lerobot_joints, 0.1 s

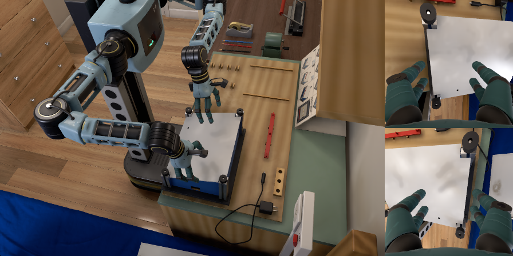R joints 82 105 -86 112 -76 70 -87, 389 -443 959, 24 25 -94, 6 -97 -24, 84, tips 19 -50 131, 19 50 131, -19 51 131, -19 -50 131. L joints 89 -15 -91 80 -107 78 5, 388 -217 961, 25 -22 -94, -5 -98 21, 85, tips 19 50 131, 19 -51 131, -19 -51 131, -19 50 131. Torso joints 692. Base. Camera 587 -896 1793, -23 56 -79, 96 27 -9
{"right_j1.pos": 81.8, "right_j2.pos": 104.7, "right_j3.pos": -85.6, "right_j4.pos": 112.4, "right_j5.pos": -76.4, "right_j6.pos": 70.1, "right_j7.pos": -87.0, "right_grip.pos": 75, "right_thumb_x.pos": 18.7, "right_thumb_y.pos": -50.1, "right_thumb_z.pos": 131.4, "right_index_x.pos": 18.6, "right_index_y.pos": 50.4, "right_index_z.pos": 131.0, "right_middle_x.pos": -18.6, "right_middle_y.pos": 51.2, "right_middle_z.pos": 131.2, "right_ring_x.pos": -18.6, "right_ring_y.pos": -50.3, "right_ring_z.pos": 131.3, "left_j1.pos": 88.8, "left_j2.pos": -15.0, "left_j3.pos": -90.8, "left_j4.pos": 79.5, "left_j5.pos": -106.8, "left_j6.pos": 78.0, "left_j7.pos": 4.9, "left_grip.pos": 76, "left_thumb_x.pos": 18.7, "left_thumb_y.pos": 50.3, "left_thumb_z.pos": 131.2, "left_index_x.pos": 18.6, "left_index_y.pos": -50.8, "left_index_z.pos": 131.3, "left_middle_x.pos": -18.6, "left_middle_y.pos": -51.1, "left_middle_z.pos": 131.3, "left_ring_x.pos": -18.6, "left_ring_y.pos": 50.2, "left_ring_z.pos": 131.3, "t1.pos": 691.8, "forward.pos": 0.0, "left.pos": 0.0, "turn_left.pos": 0.0}

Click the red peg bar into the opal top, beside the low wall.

{"right_j1.pos": 82.2, "right_j2.pos": 104.8, "right_j3.pos": -84.8, "right_j4.pos": 112.5, "right_j5.pos": -76.1, "right_j6.pos": 71.2, "right_j7.pos": -86.7, "right_grip.pos": 76, "right_thumb_x.pos": 18.7, "right_thumb_y.pos": -50.3, "right_thumb_z.pos": 131.3, "right_index_x.pos": 18.6, "right_index_y.pos": 51.1, "right_index_z.pos": 131.3, "right_middle_x.pos": -18.6, "right_middle_y.pos": 50.8, "right_middle_z.pos": 131.3, "right_ring_x.pos": -18.6, "right_ring_y.pos": -50.6, "right_ring_z.pos": 131.3, "left_j1.pos": 89.4, "left_j2.pos": -14.9, "left_j3.pos": -90.1, "left_j4.pos": 79.7, "left_j5.pos": -106.4, "left_j6.pos": 78.6, "left_j7.pos": 4.8, "left_grip.pos": 77, "left_thumb_x.pos": 18.7, "left_thumb_y.pos": 50.6, "left_thumb_z.pos": 131.2, "left_index_x.pos": 18.6, "left_index_y.pos": -50.9, "left_index_z.pos": 131.2, "left_middle_x.pos": -18.6, "left_middle_y.pos": -51.1, "left_middle_z.pos": 131.0, "left_ring_x.pos": -18.6, "left_ring_y.pos": 50.5, "left_ring_z.pos": 131.2, "t1.pos": 691.9, "forward.pos": 0.0, "left.pos": 0.1, "turn_left.pos": 0.0}
